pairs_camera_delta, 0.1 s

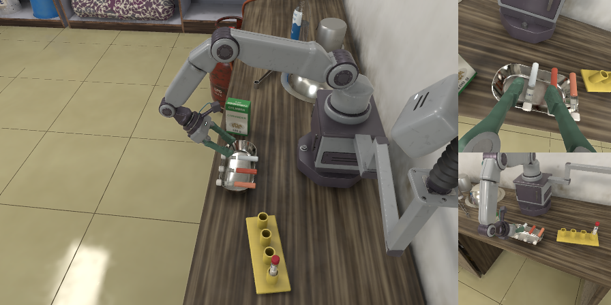R -2 -20 1001, 77 50 40, -12 73 -68, 38. Camera 1615, -2 -68 -73

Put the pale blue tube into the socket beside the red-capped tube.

position x=+1 y=+2 z=+1 rotation rx=+0.1 ry=-0.1 rz=+0.2
